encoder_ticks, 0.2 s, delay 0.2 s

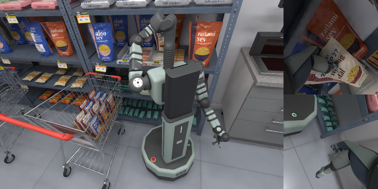R joints -16 12 8 44 16 85 28, -214 -355 404, -19 -13 -97, 94 -30 -15, 81, tips 13 -10 103, 18 89 104, 3 90 105, -11 90 102. L joints 131 -12 77 57 45 -4 -39, 570 -211 1094, 33 -24 -91, -74 53 -40, 6, tips 13 -28 105, 18 -47 105, 3 -45 105, -11 -41 103. Torso joints 595. Base. Camera -683 404 1631, 72 -21 -67, -35 -93 -8
1866,2190,2144,2552,2234,3010,2365,81,13,-10,103,18,89,104,3,90,105,-11,90,102,3540,1909,2924,2702,2564,2003,1601,6,13,-28,105,18,-47,105,3,-45,105,-11,-41,103,595,0,0,2048

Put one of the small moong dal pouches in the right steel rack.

1866,2190,2144,2551,2234,3010,2365,81,13,-10,103,18,89,104,3,90,105,-11,90,102,3535,1922,2922,2708,2550,1995,1586,0,13,-31,103,18,-45,105,3,-45,104,-11,-40,102,595,0,0,2048
